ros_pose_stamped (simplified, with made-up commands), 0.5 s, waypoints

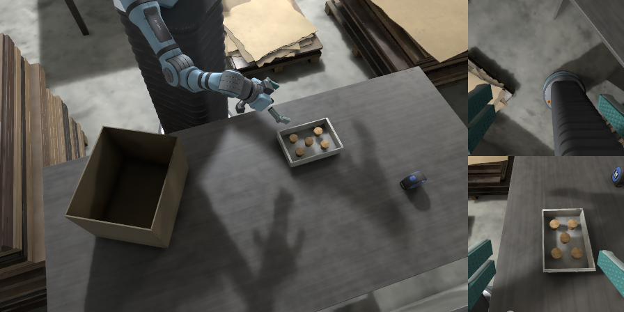R 595 -260 219, 51 50 -70, 69 -73 -1, 120. L 553 212 353, 0 0 -100, 0 -100 0, 120. Camera 762 -887 1068, -23 41 -88, 89 46 -2
right_pose: {position: {x: 0.5947, y: -0.2599, z: 0.2191}, orientation: {x: -0.857, y: -0.339, z: -0.358, w: 0.149}}
right_gripper: {position: 0.1200}
left_pose: {position: {x: 0.5533, y: 0.2122, z: 0.3533}, orientation: {x: -1.000, y: 0.000, z: 0.001, w: 0.001}}
left_gripper: {position: 0.1200}

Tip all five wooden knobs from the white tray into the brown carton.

right_pose: {position: {x: 0.6009, y: -0.2428, z: 0.2247}, orientation: {x: -0.850, y: -0.347, z: -0.367, w: 0.149}}
left_pose: {position: {x: 0.5527, y: 0.2117, z: 0.3535}, orientation: {x: -1.000, y: 0.000, z: 0.001, w: 0.000}}
